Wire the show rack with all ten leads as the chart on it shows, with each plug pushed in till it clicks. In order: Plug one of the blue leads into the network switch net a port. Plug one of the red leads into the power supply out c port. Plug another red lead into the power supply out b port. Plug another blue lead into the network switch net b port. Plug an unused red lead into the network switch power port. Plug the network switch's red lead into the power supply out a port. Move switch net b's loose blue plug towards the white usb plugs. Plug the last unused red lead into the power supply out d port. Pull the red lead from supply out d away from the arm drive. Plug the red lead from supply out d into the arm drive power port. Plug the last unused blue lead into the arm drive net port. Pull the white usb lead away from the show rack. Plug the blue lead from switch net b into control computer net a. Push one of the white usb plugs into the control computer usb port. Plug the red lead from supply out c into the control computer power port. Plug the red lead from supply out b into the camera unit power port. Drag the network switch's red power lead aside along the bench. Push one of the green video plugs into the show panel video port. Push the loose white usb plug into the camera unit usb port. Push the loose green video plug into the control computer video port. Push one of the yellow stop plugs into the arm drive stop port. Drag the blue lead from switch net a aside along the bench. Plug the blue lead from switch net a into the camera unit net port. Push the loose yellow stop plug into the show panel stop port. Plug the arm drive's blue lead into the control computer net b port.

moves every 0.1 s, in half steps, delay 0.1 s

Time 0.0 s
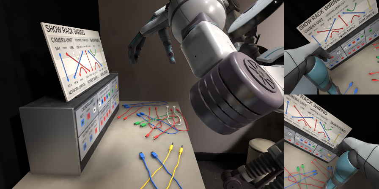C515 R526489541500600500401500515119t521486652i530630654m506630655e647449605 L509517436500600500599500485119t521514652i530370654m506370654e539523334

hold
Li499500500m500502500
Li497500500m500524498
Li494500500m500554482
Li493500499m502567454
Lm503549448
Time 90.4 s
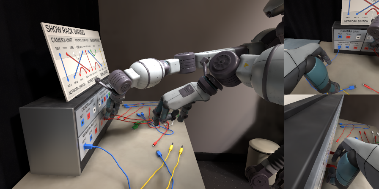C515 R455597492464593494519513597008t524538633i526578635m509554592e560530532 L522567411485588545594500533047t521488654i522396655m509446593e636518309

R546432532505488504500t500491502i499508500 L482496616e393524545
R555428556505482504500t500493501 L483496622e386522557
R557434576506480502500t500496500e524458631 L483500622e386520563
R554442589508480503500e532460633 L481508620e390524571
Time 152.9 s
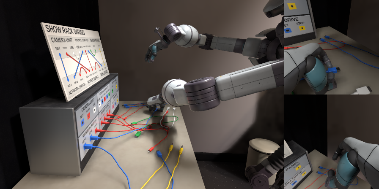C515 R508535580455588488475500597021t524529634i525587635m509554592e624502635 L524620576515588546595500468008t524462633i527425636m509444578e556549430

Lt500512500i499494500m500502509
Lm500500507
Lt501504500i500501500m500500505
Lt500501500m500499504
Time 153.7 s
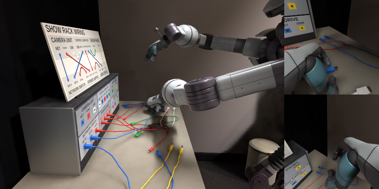C515 R508535580455588488475500597021t524529634i525587635m509554592e624502635 L524620576515588546595500468023t524473633i525415635m509445593e556549430

Lt501492498i502509497m500500498
Lt501483495i503517493m500501496
Lt501481494i503518492
L498496496t499504502i498492503m500500502
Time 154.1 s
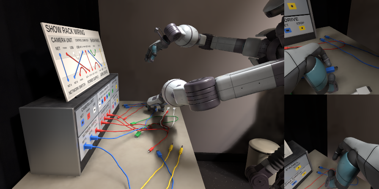C515 R508535580455588488475500597021t524529634i525587635m509554592e624502635 L524620576515588546595500468010t525464631i527423632m509446591e556549430

L498490493t499511504i497486506m500500503
L496476486t499513504i497484506
L495462481t500505501i499495501m500499501
L492460481e492472478
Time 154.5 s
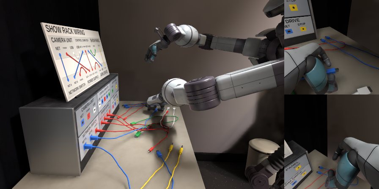C515 R508535580455588488475500597021t524529634i525587635m509554592e624502635 L523617574515588546595500468018t524469633i525415636m509446593e555547428

L496468486e492474484
L497482490t500499500i500501500e496484489
L498494496e499494494
Le500498500
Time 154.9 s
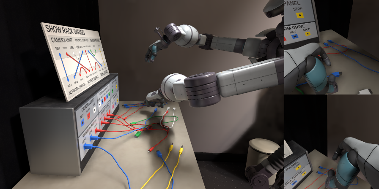C515 R508535580455588488475500597021t524529634i525587635m509554592e624502635 L522610571515588546595500469019t524469633i525414635m509445593e554543424

hold
Ri500501500 Lt500502500i500499500
Rt500496500i499504500 L500496500i500498500
Rt500493503i499508503 L500494500
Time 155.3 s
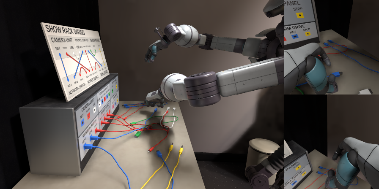C515 R508535580455588488475500597022t524529634i525587635m509554592e624502635 L522610571515588546595500468019t524469633i525414635m509445593e554542424

Rt497490509i497509509 L500484500
Rt496490514i497509513 L500470497500502500500
R497506498t498491515i498510515 L495448478e491462473
R493516492t501495510i499506510 L489430450500504500500e490446449
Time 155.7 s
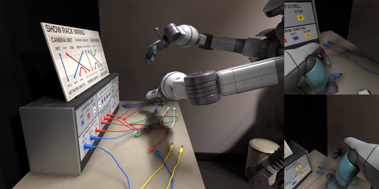C515 R508535580455588488475500597037t522519642i522598645m509554592e624502635 L522607571516588546595500468021t524470633i525413635m509445593e553541423

R484534482i500503505 L481432418500506500500e495446417
R476552473 L475446393500506500500e502452397
R466574465t500499501 L470460380498508499500e510456388
R459584462t499498501 L467464377498508499500e517456388
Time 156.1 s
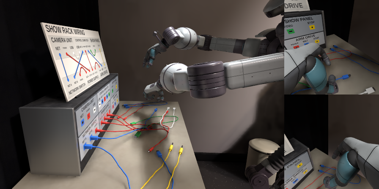C515 R504543576455588488475500597045t522514653i521604655m509554592e618505632 L518593552516588545594501465021t524470633i525413635m509445593e553528401

R457594458500496500500 L469466378498508499500e524458389
R458592459500488500500 L469468378498508499500e528458397
R459592462499470502500 L472468378498506499500e533460401
R457592464499452502500 L472466378500506500500e540462399
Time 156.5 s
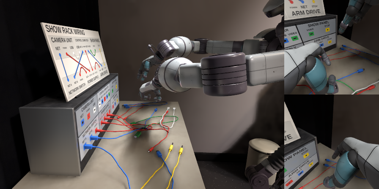C515 R495563567456589486468500595047t521512654i521604655m509554592e610512627 L511585526518588543592501460021t524470633i525413635m509445593e559520379

R456592465499440502500 L472464378500506500500e542466408
R455590464500438503500 L470466377e546470414
R455588464499438504500 L470468377500502497500e549476416
R456590465498440503500 L471470375e552484419
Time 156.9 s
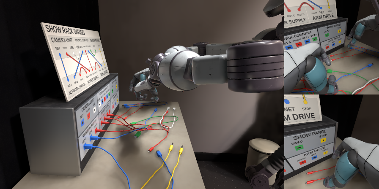C515 R487581560465589471436500577047t521512654i521604655m509554592e610517627 L506579503519588543590501457021t524470633i525413635m509445593e566514364

R462576470498448503500 L472468378e552490424
R469558475498458503500 L472466384e549492435
R477540484498472503500 L476470399e544498448
R485524490498484503500 L481476418e538498459
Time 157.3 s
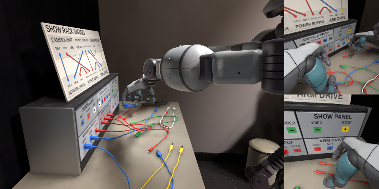C515 R478600552480589459411501545047t521512654i521604655m509554592e606524624 L499571474520588543590501457021t524470633i525413635m509445593e580512345

R492510497 L486486440e524494473
L493494464e516500482
L497496485
hold
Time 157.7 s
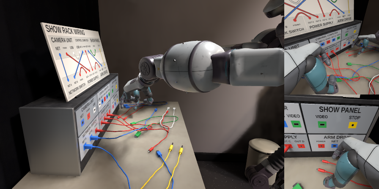C515 R477602551481588457409500541047t521512654i521604655m509554592e605523623 L497568463520588543590500457021t524470633i525413635m509445593e584511340

hold
hold
hold
hold
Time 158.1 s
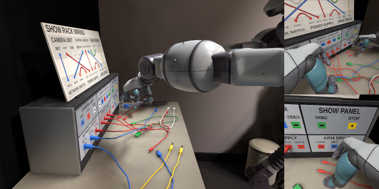C515 R477602551481588457409500541047t521512654i521604655m509554592e605524623 L497568463520588543590500457021t524470633i525413635m509445593e584512340

R501504496
R502508488501500498500
R503516477501498498500 L498500499
R503520467503498500500
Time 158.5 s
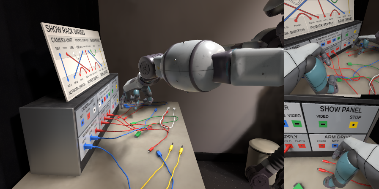C515 R478604548482589457408500540047t521512654i521604655m509554592e604525622 L497568463520588542590500457021t524470633i525413635m509445593e584512341

R504526463503498500500
R505528465
R503536477
R499538489
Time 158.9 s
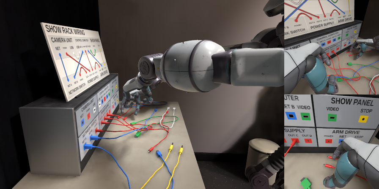C515 R478609542482589458408500539047t521512654i521604655m509554592e602528620 L497568463520588542590500457021t524470633i525413635m509445593e584512340

R482528504e484508488
R469514514
R469502514
R478498508
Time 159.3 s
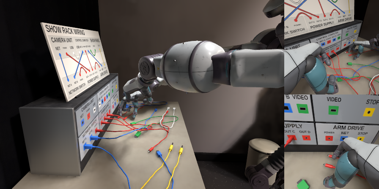C515 R473614543482589458408500539047t521512654i521604655m509554592e598530616 L497568463520588542590500457021t524470633i525413635m509445593e584512340

hold
R498500503
hold
hold
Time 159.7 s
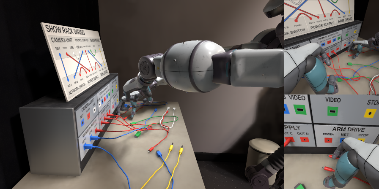C515 R472614544482589458408500539047t521512654i521604655m509554592e598530616 L497568463520588542590500457021t524470633i525413635m509445593e584512340

R500500497t500500499i500498497
R501500496t501504493i501495491
R502502494t502508485i502492486
R504506495t502510481i502492484
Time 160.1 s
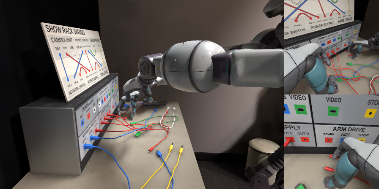C515 R472614543482589458408500539041t522515650i522599649m509554592e598530616 L497568463520588542590500457021t524470633i525413635m509445593e584512340

R502508494t501508486i502491489
R502510494500502500500t501508493i502491495
R501512496t500508498i501490499
R501516496t500509500i501495500
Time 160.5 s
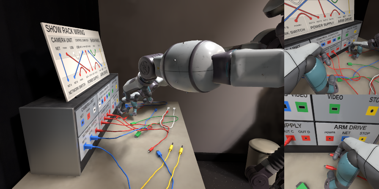C515 R473616542482589459408500540024t524527633i525588635m509554592e598532615 L497568463520588542590500457021t524470633i525413635m509445593e584512340

R500514497i501495500
R501514498t500502500
R500510500i500498500
R500510500t500501500
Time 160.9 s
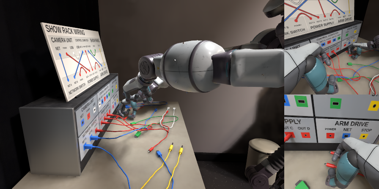C515 R473619542482589459408500540014t524533634i526581635m509554592e597534615 L497568463520588542590500457021t524470633i525413635m509445593e584512340

R500506500t500499499i500499499
Rt501503498i501496498m500500498
R500502500t501500500i500499500m500500501
Rt500503500i500498500m500500499
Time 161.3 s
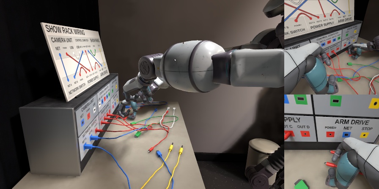C515 R473620542482589459408500540012t524535632i526579634m509554592e597535614 L497568463520588542590500457021t524470633i525413635m509445593e584512340

Rt500500501i500500501m500500501
Rt499503501i500497501
Rt500504501i501496501m500500501
Rt500504500i501495500
Rt500504500i500495500
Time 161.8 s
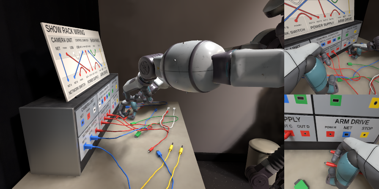C515 R473620542482589459408500540008t524537634i526577636m509554592e597535614 L497568463520588542590500457021t524470633i525413635m509445593e584512340

Ri500495500
Rt500503500i500495500
Rt500504500i501495500
Rt500504500i501495500
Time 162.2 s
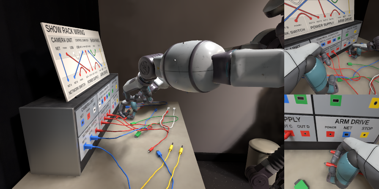C515 R473620542482589459408500540001t524541634i527571636m509554593e597535614 L497568463520588542590500457021t524470633i525413635m509445593e584512340

Rt500505500i501495500
Rt500502498i500497498
Rt501506496i501494495m500500496
Rt501509494i502491493
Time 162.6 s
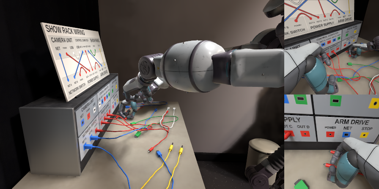C515 R473620542482589459408500540000t524543634i527568637m509554593e597535614 L497568463520588542590500457021t524470633i525413635m509445593e584512340

Rm500500496
Rt500506497i501493496m500500496
Rt500503498i500496497m500500496
Rm500500496
